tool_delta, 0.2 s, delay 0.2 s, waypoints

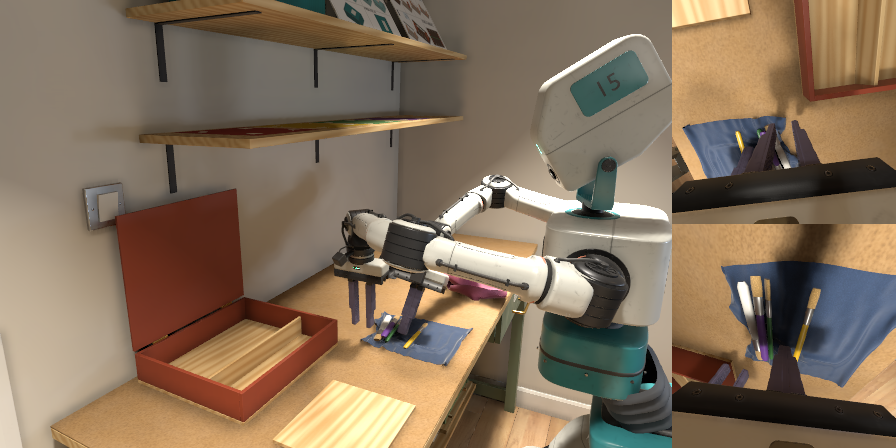R 169 566 1131, -34 90 -29, 86 17 -49, 0. L 64 536 1121, 4 100 6, -87 0 50, 29. Base. Camera 596, 0 25 97, 100 1 0

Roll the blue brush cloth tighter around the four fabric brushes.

R499499505500499500503 L500500500500500499500 B500500500
